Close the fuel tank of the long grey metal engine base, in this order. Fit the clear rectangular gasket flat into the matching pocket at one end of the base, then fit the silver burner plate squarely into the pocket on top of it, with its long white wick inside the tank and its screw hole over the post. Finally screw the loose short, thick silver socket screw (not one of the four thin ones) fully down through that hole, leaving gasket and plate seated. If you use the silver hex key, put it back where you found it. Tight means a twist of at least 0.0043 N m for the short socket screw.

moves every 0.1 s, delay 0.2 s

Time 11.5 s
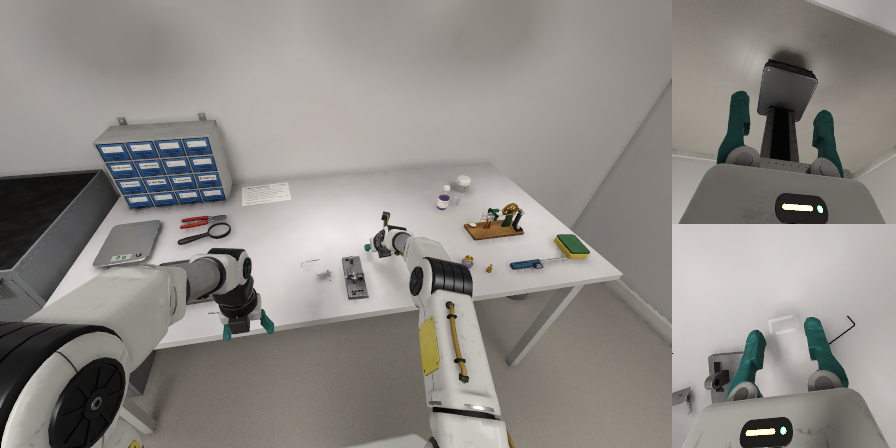C539 R531677438487577562598500521044e542604334 L451642336500600500599500516072e448548270

hold
R499498499
hold
hold
hold
R498504506500500500497
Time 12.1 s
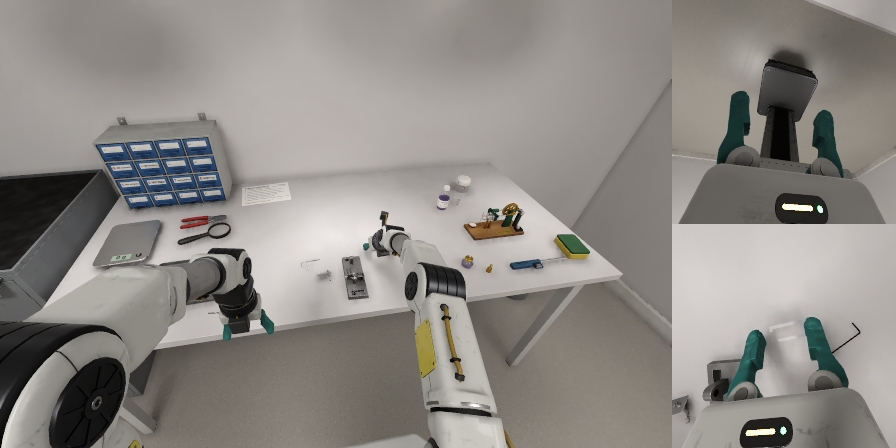C539 R530678439487577563598500521044e541605335 L451643336500600500599500516072e448548270

R497509511
R497511508500501500500
R498508502
R499504499
hold
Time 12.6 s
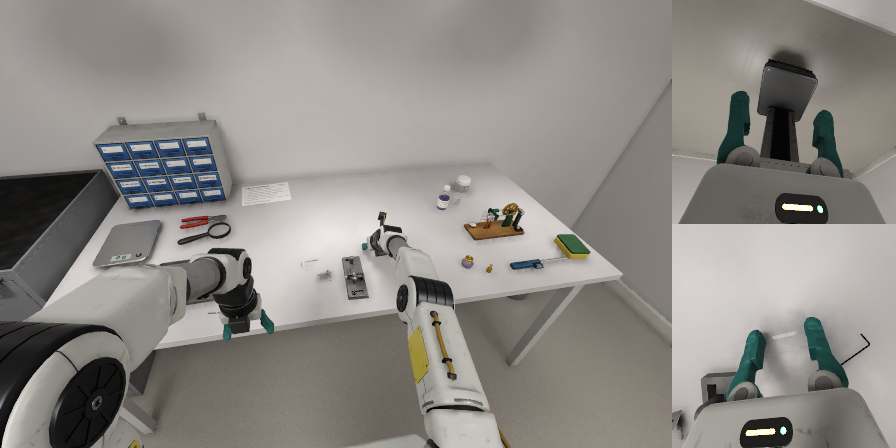C540 R529682442487577563598500520041e538616335 L451643336500600500599500516072e448548270

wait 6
R500499498
R500499498500500500495
hold
hold
hold
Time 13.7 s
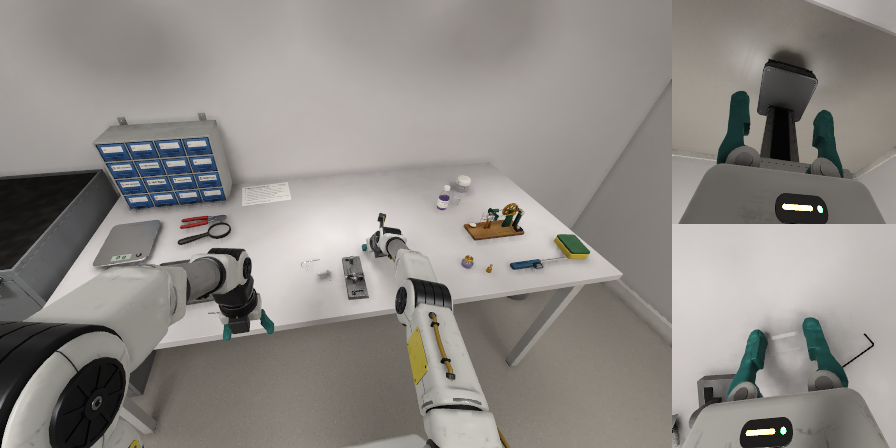C539 R529682442487577563598500520041e538617335 L451643336500600500599500516072e448548270

R500500498
R501500496499500500500
R501500493498500500500
R502500491497500499500
R502500491497501499500
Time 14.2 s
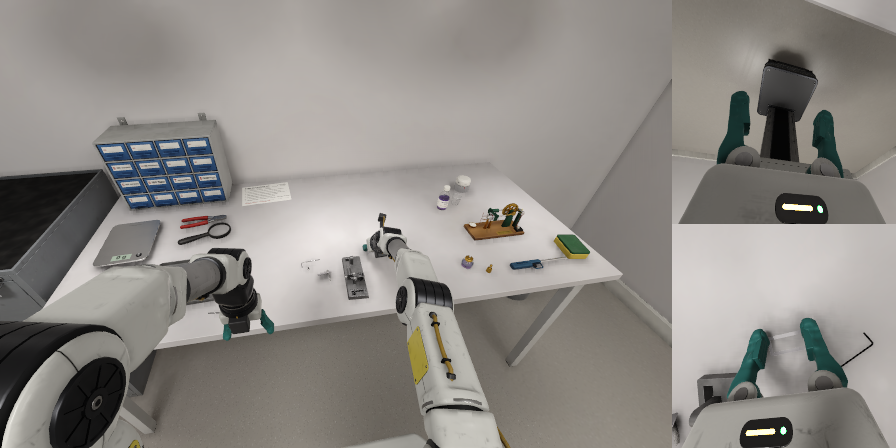C539 R530682441487577562598500520036e539615335 L451643336500600500599500516072e448548270

R501500491497501499500
R501500491496500499500
R501500492496500500500
R502500492496500500500
R502500492497500499500
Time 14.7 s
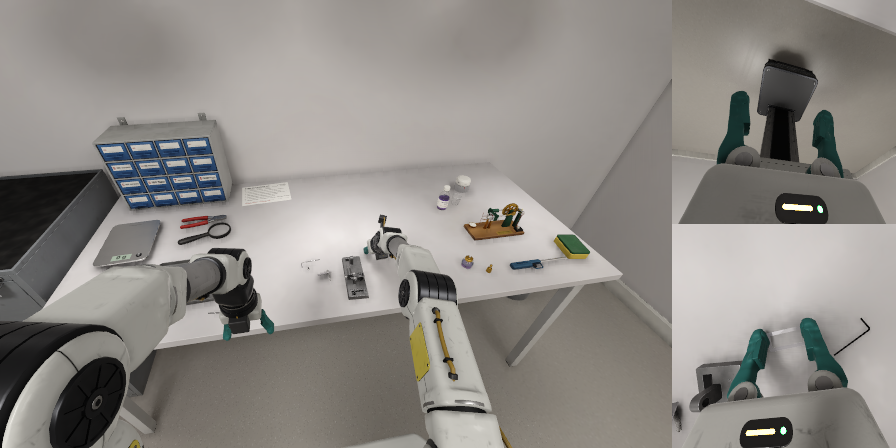C539 R530682438489581558598500519036e539610335 L451643336500600500599500516072e448548270

R502500492497500499500
R501500492497500499500
R501500491497500500500
R501500491496500500500
R502500492496501499500
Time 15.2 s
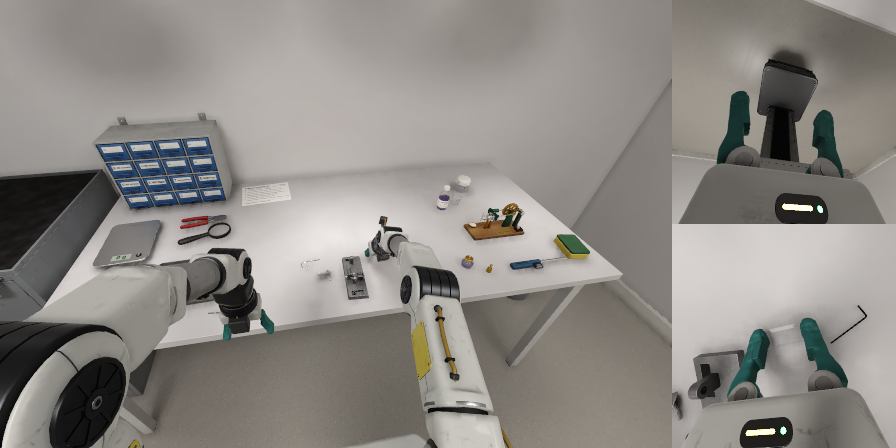C539 R531683435490584554598500519036e539606335 L451643336500600500599500516072e448548270

R501500492497501499500
R501500492497500500500
R501500492497500500500
R501500492497500499500
hold
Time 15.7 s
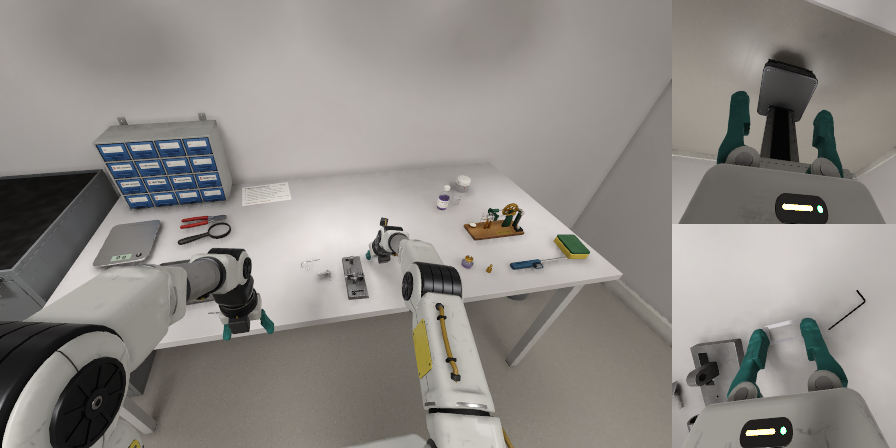C539 R532683431491587549598500519036e539604335 L451643336500600500599500516072e448548270

R500500497499500500500
hold
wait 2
R500498499500500500506
R500497500
R499496505504500501500
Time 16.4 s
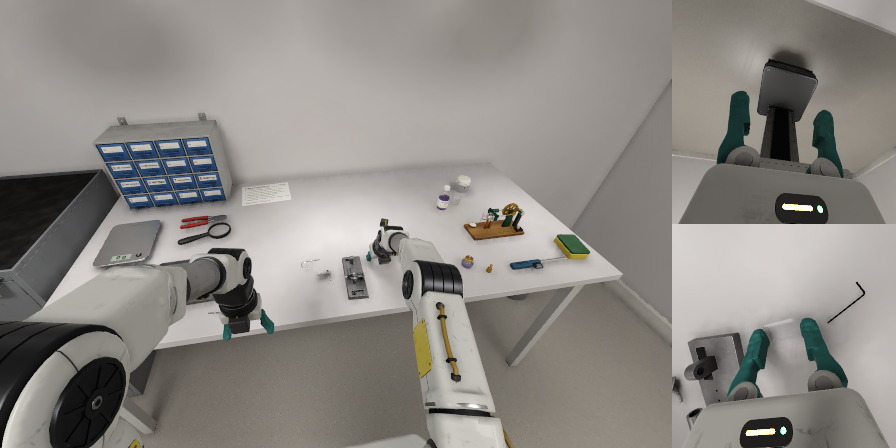C539 R532683430491588547598500519036e539603334 L451643336500600500599500516072e448548270

R498495510507499502500
R498497510506499501500
R498500508
R499502504501500500500
R500501501
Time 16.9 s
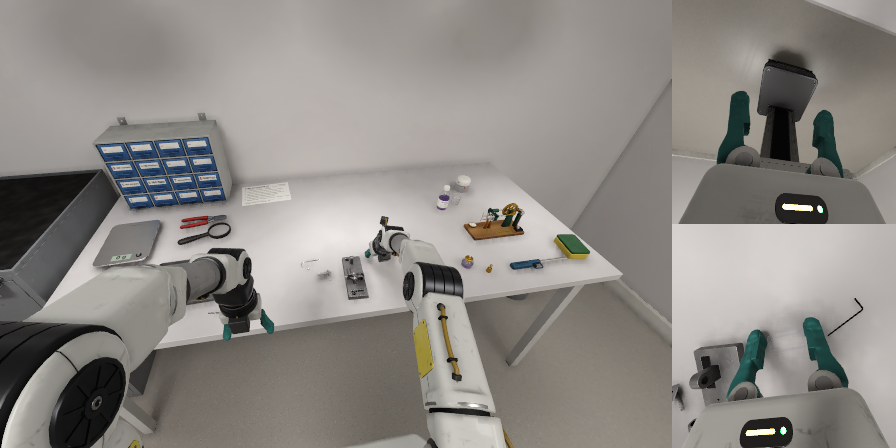C539 R531682434489584553598500520042e539606335 L451642336500600500599500516072e448548270

R500500499
hold
hold
R500500499500500500494
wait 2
R500500499500500500490
hold
